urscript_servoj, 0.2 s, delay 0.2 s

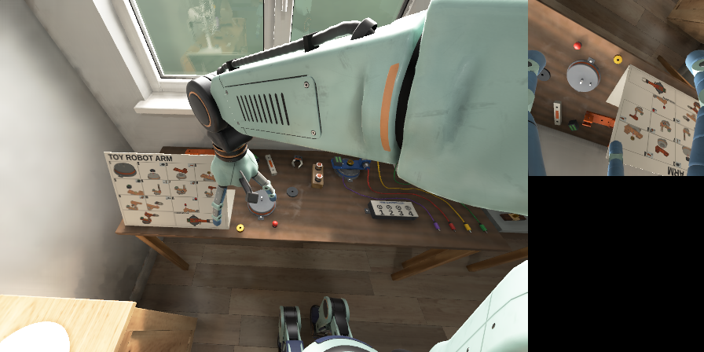R joints -45 5 101 -8 67 -42, 304 291 329, 0 0 -100, 0 100 0, 142, tips 0 -82 147, 71 41 147, -71 41 147. Torso joints 202. Base. Camera 51 214 724, 63 4 -78, 6 -100 0
servoj([-0.7863, 0.0845, 1.7650, -0.1403, 1.1658, -0.7372])
rq_move(0)
set_thumb([0.000, -0.082, 0.147])
set_index([0.071, 0.041, 0.147])
set_middle([-0.071, 0.041, 0.147])
set_torso([0.202])
set_base([0.000, 0.000, 0.0000])

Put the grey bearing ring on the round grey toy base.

servoj([-0.7879, 0.0831, 1.7666, -0.1402, 1.1663, -0.7357])
set_base([0.102, 0.008, 0.0247])
